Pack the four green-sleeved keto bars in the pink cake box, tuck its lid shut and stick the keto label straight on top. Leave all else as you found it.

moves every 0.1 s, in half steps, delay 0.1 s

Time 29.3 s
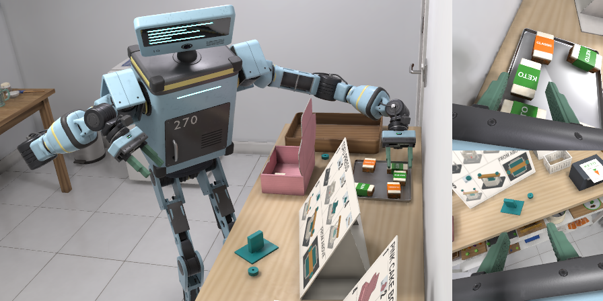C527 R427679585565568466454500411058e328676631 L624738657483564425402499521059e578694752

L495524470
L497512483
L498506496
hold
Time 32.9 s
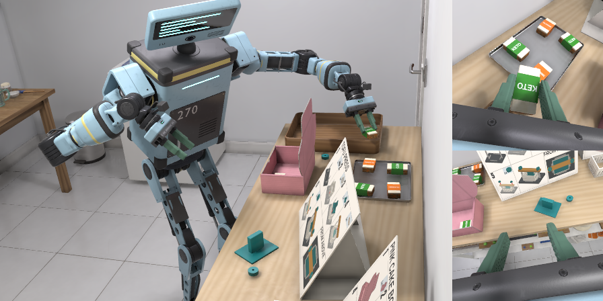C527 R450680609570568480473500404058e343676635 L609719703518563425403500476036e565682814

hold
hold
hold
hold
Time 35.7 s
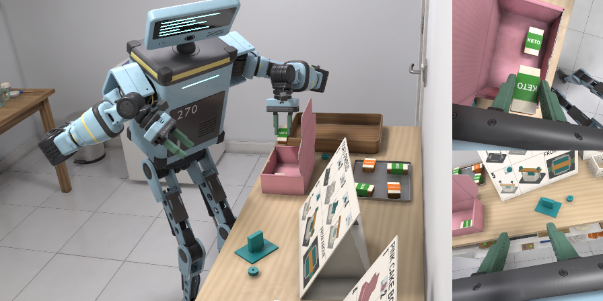C527 R450679610570568480473500404058e343675635 L527712692491596472404500530036e569689769

L497508497
hold
hold
L499528499
L498560496
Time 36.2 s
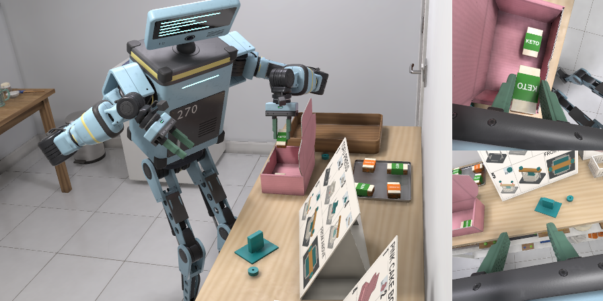C527 R450679610570568480473500404058e343675636 L527713692492596472405500530036e568690769

L500582497
L499590499
L499588501
L499576501
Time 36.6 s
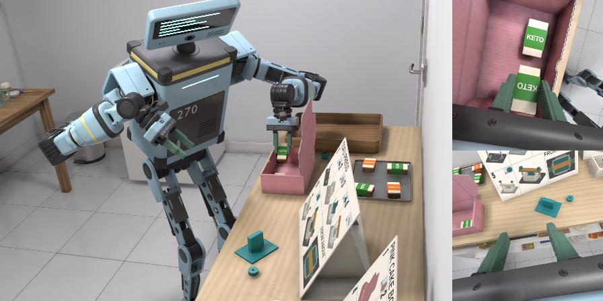C527 R450679610570568480473500404058e343675636 L527730691491596472405500530036e566697772

L500558500
L500540500500500500513
L500524500
hold
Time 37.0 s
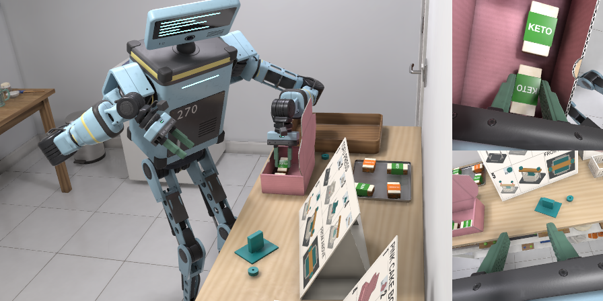C527 R450679610570568480473500404058e343675636 L527744691492596472404500530046e563703776

L500500500
hold
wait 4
L500474500
L500444500e514472488
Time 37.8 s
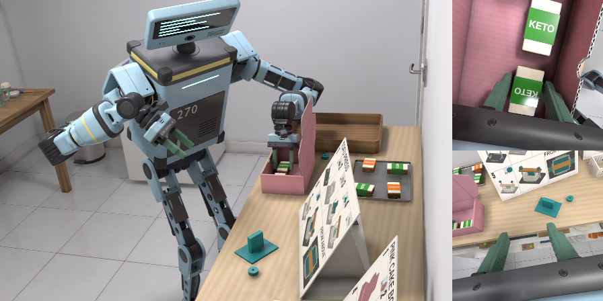C527 R450679610570568480473500404058e343676636 L527744691492596472404500530049e564702775

L501414499
L503396500500498500512
L507380501497490500500
L513372504496480499500
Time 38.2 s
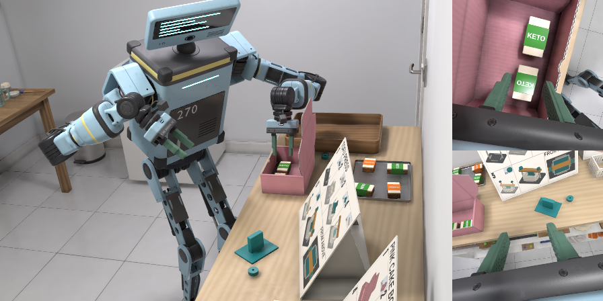C527 R450679610570568480473500404058e343676635 L527724691492595471404501528061e568693771

L521370507493470496500
L528368508490462496500e520418488
L531370508490458496500e521396498
L536372509489456495500e516386504
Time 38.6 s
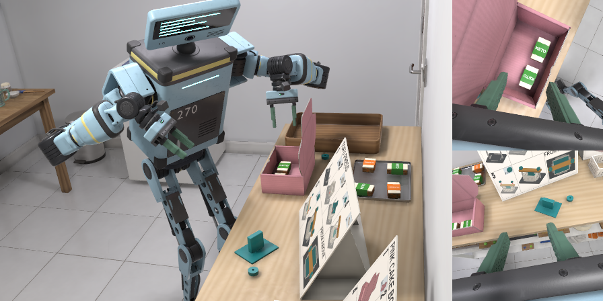C527 R450679610570568480473500404058e343676635 L531698693501594465400504508061e571681768

L551386504490454496500e509394517
L572404497490452496500e502406524
L602438486493454496500e501444525
L627474477494454497500e500486514
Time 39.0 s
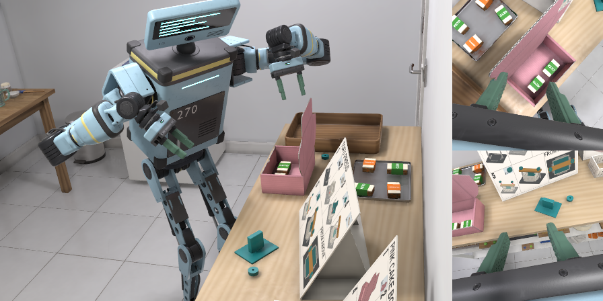C527 R450679610570568480473500404058e343676635 L545671693519590461405506468061e573656772

L636492470494452497500e500498503
L634506470494452497500
L617538473494458497500
L600576473494464494500
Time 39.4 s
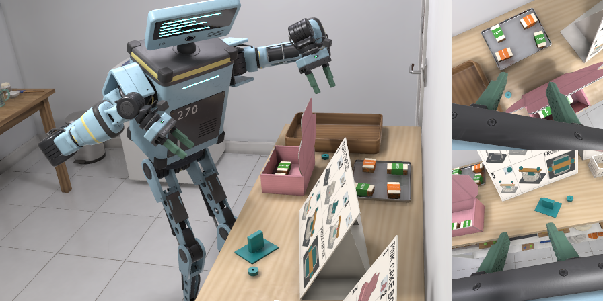C527 R450679610570568480473500404058e343676635 L573670687533588467423505437061e573657772

L586600474493468493500
L577610474493470493500
L574614474493472493500
L572614474493472493500
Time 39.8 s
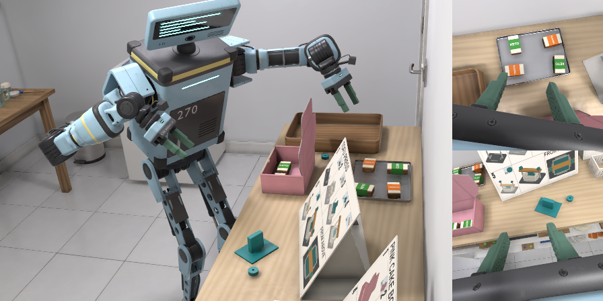C527 R450679610570568480473500404058e343676635 L590688683542586472439504421061e573665771

L570614473494472494500
L569614474494472494500e488542466
L563604477494474494500
L555588480494478494500
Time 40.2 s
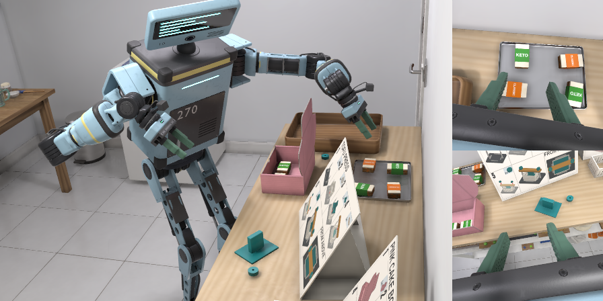C527 R450679610570568480473500404058e343675636 L608715677552583480461502408061e571676763

L539572485496484496500
L528550488497490497500
L513528493499496499500
hold
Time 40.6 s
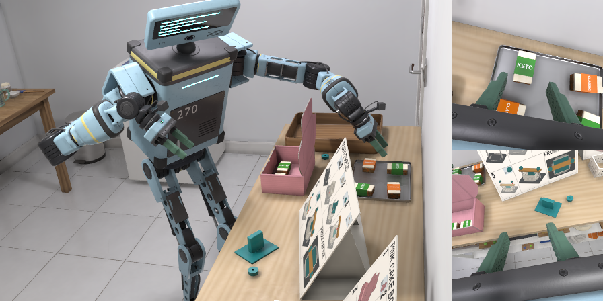C527 R450679610570568480473500404058e343675636 L617728674556581484472500404061e568681757

hold
hold
hold
hold
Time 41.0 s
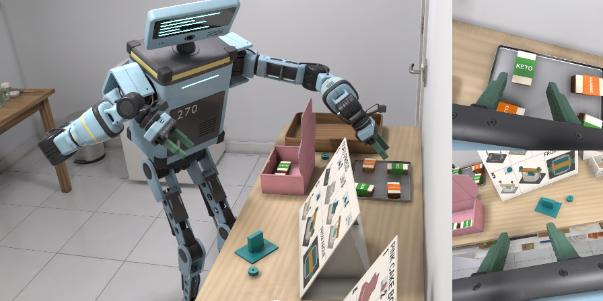C527 R450679610570568480473500404058e343675636 L617728674556581484472500404061e568681757

L517522500
L533544501
L538558498
L539556493
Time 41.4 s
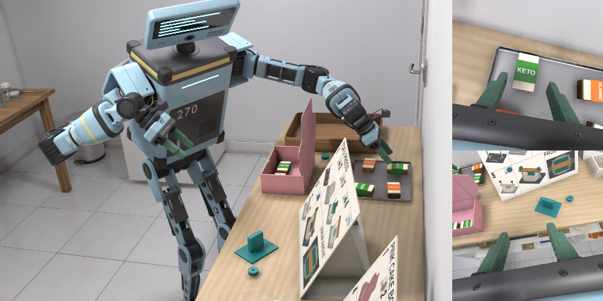C527 R450679610570568480473500404058e343675636 L623736673556581484472500404061e566684755

L532546492
L525532494
L514518497
hold
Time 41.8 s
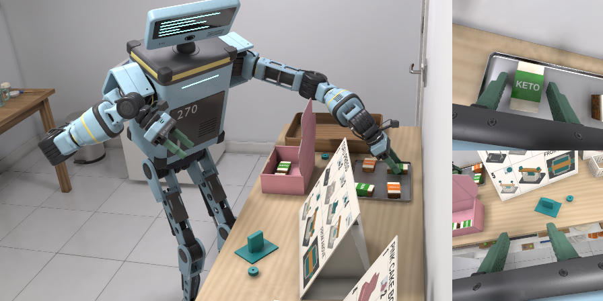C527 R450679610570568480473500404058e343675636 L628744672556581484472500404061e563687749

hold
L500500500500500500474
L500500500
hold
hold
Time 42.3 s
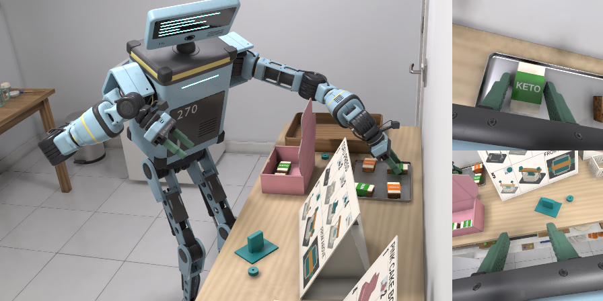C527 R450679610570568480473500404058e343675636 L628744672556581483472500404045e563687749

hold
hold
hold
hold
L500474500500498500497
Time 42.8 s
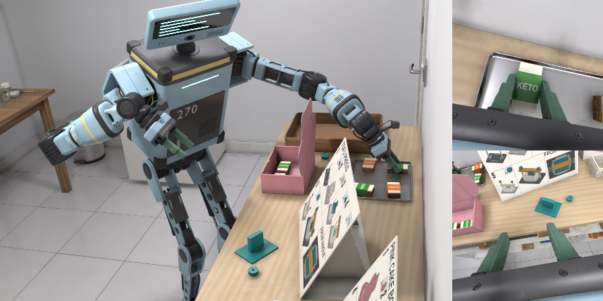C527 R450679610570568480473500404058e343675636 L628744672556581483472500404036e563687749

L499444501500500500496
L485418513499500499509
L467410526499502499500
L452404542
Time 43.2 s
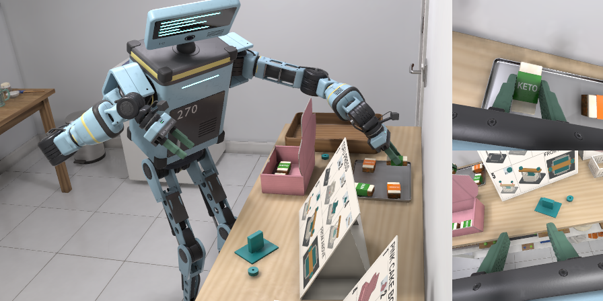C527 R450679610570568480473500404058e343675636 L626734673556581483472500404035e566683753

L452424542500502500500
L474464522
L494494503500500500500
L501502499
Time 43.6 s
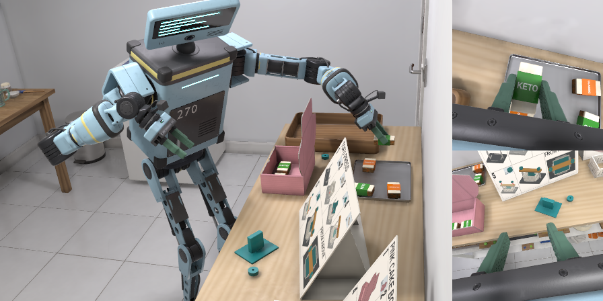C527 R450679610570568480473500404058e343675636 L618718680557580482470500405036e571678765

hold
hold
L483484512
L465466525500502500500
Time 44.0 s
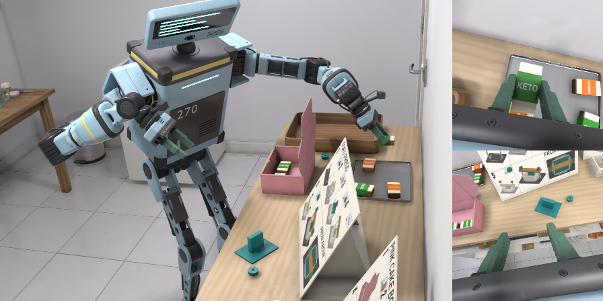C527 R450679610570568480473500404058e343675636 L618718681557580482470500405036e571678767

L450446538499504499500
L439436547499504499500
L426426554500506500500
L421420557501506499500
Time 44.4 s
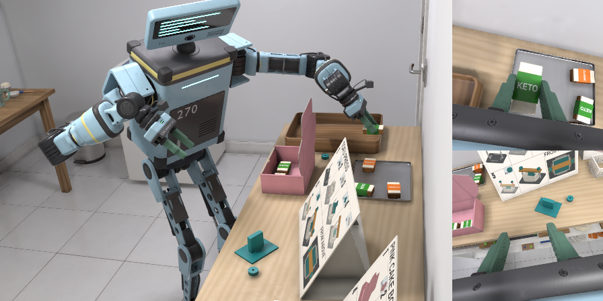C527 R450679610570568480473500404058e343675636 L606706689557579480467499406036e573673778

L419418559501506499500
L419416559500506500500
L418416560500504500500e501462537
L417424559500504500500e499462530
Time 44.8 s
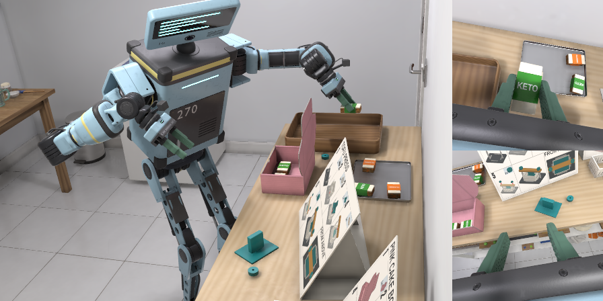C527 R450679610570568480473500404058e343675636 L588688702557578476463500407036e573666788

L402448553504506507500e499464516
L388482545507508515500e499458510
L381526533512510525500e500468497
L380558519514508532500e501480482
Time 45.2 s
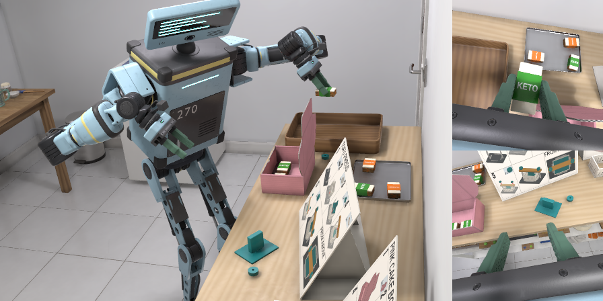C527 R450679610570568480473500404058e343675636 L566680713551583476458499409036e573658790

L390576497512504531500e503496456
L402582476509500522500e502512425
L429584444504492507500e499510397
L457580418498484490500e490496377
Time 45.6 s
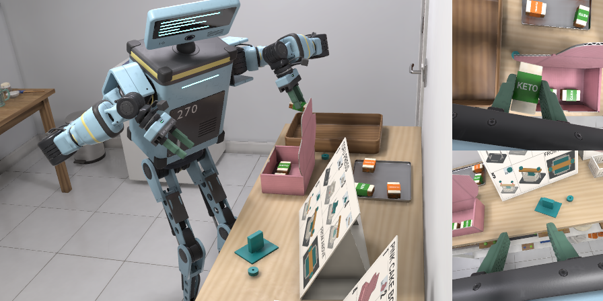C527 R450679610570568480473500404058e343676636 L544697711535592482456499410036e573659775

L477568414494484483500e480492384
L484558424494486483500e476504400
L489544442495488487500e477502423
L492530462497492492500e480492445
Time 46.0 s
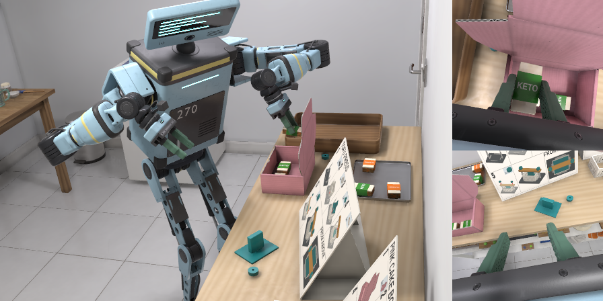C527 R450679610570568480473500404058e343675636 L539711693548586484467501405036e568659752

L495514479e488490472
L498504493e497496492
hold
hold
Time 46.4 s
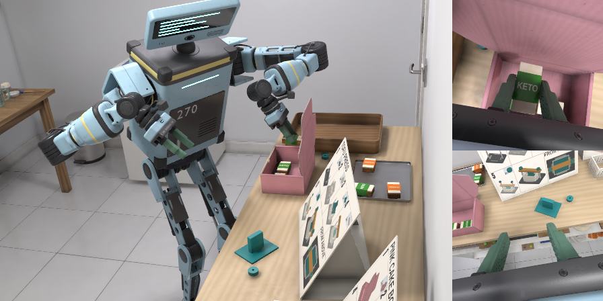C527 R450679610570568480473500404058e343675636 L538713689551585484470500405036e567657749

hold
hold
L513520495
L524542492500498500500
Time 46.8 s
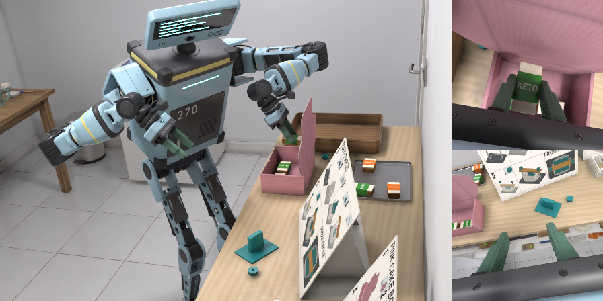C527 R450679610570568480473500404058e343676635 L538714689550585484470500405036e567657749

L524560492
L520570494
L511578497e499538499
L503576500e496536496
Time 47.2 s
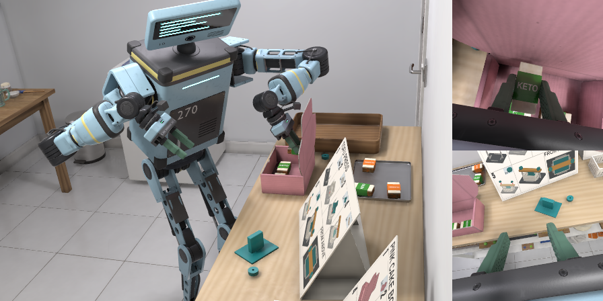C527 R450679610570568480473500404058e343676635 L543726688551585485471500404036e568665750

L497566500e494534494
L497556500e496530496
L500542500e497524497
L500530500500500500513e499516499
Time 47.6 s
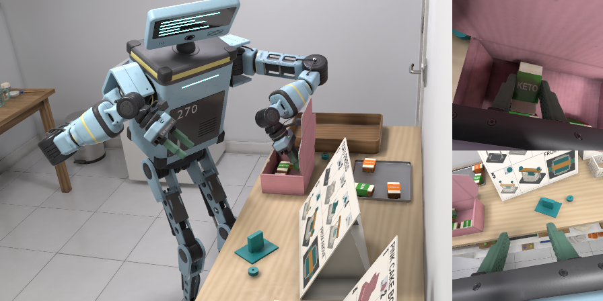C527 R450679610570568480473500404058e343675636 L543741687551585485471500404036e566672748

L500516500
L500506500
hold
hold
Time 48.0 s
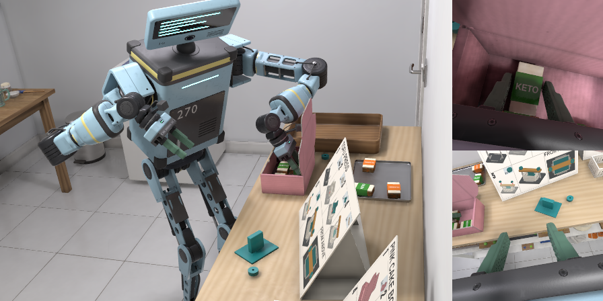C527 R450679610570568480473500404058e343675636 L543745687551585485471500404049e566674748

hold
L500474500
L500442500
L501412499
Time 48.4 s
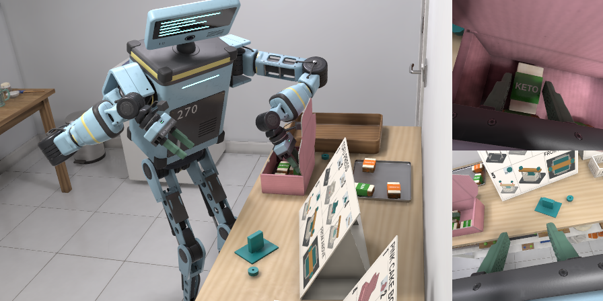C527 R450679610570568480473500404058e343675636 L543739687551585485471500404049e567671749

L502396504500500500508e507440513
L508386527499496499500e514432532
L514388552500492497500e517438549
L522398579500488497500e517444569
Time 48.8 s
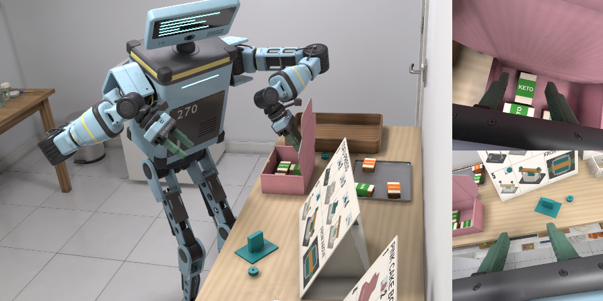C527 R450679610570568480473500404058e343675636 L544718691551584485472500404057e568661753

L526406594501486496500e515434586
L528408601500486494500e505418599
L532416597500488494500e498432606
L560438571500494492500e500478608
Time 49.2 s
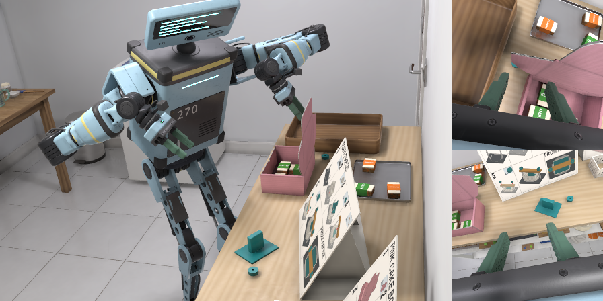C527 R450679610570568480473500404058e343675636 L550695714556582489482499402057e571643777

L591458537498502490500e498510603
L617488501498510487500e499526582
L630502477497514483500e499528557
Re500502500 L621502466495518479500e500532538
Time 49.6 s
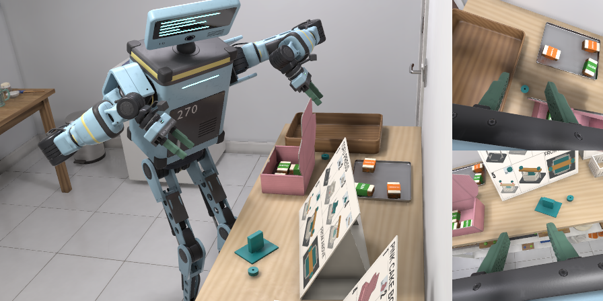C527 R450679610570568480473500404058e343675636 L574690716562577484476499403057e571647795

L604496463495518476500
L578490470495514479500
L555492477495510485500
L527496487496506490500
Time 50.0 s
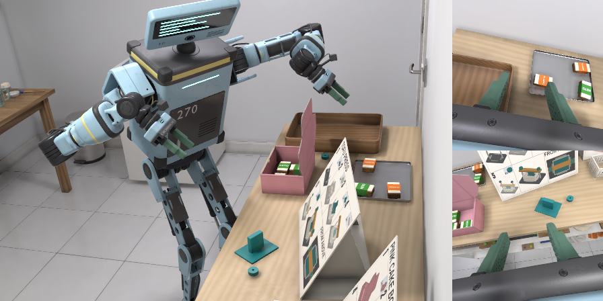C527 R450679610570568480473500404058e343676635 L591689711569568476467500406057e571651798

L507498496
hold
L500500500
B501500499
B508498490
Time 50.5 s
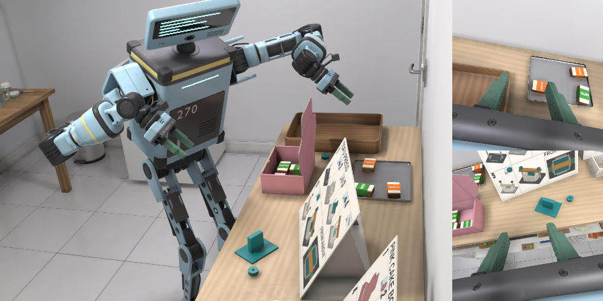C527 R450679610570568480473500404058e343676635 L593689710571565474465500406057e571652799

B519494473
B531489456
B539487445
B541486442
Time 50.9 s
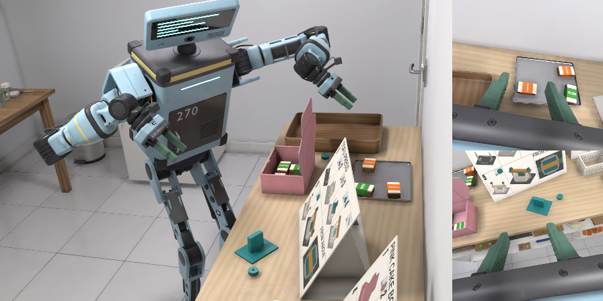C527 R440679600568568473463499407058e334676635 L592689686568565467456500410057e580652771

B538487447
B529490460
B516495477
hold
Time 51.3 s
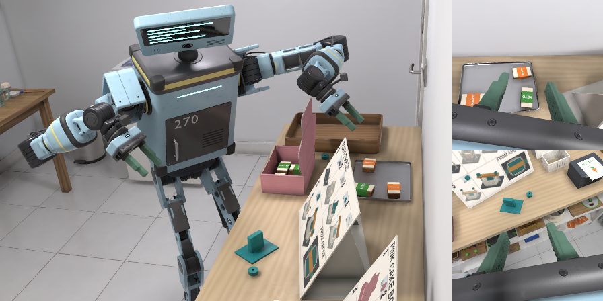C527 R424680585564568464451500413058e326676635 L586689649563566458445500417057e585652742

hold
hold
hold
hold
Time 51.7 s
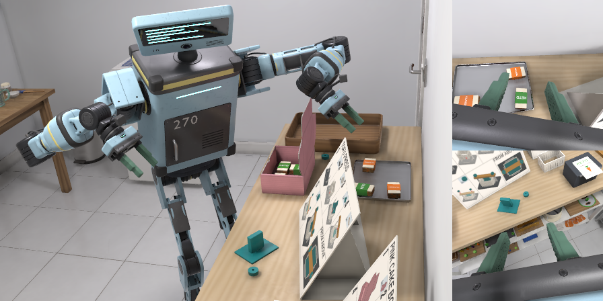C527 R422679586563568463450500413058e325676636 L586689648563565457444500417057e586652740

hold
hold
hold
hold
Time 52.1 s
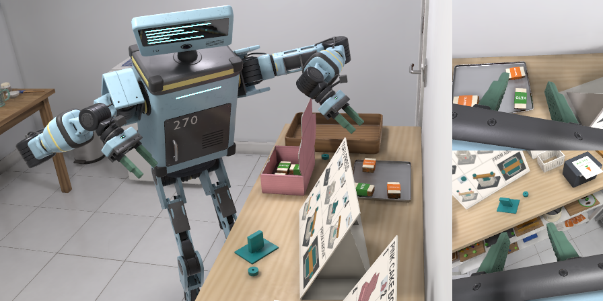C527 R422679585563568463450500413058e325676636 L586689648562565457443500417057e586652740

hold
L499528499506498508500
L498562496510494518500
L497594494518490528500
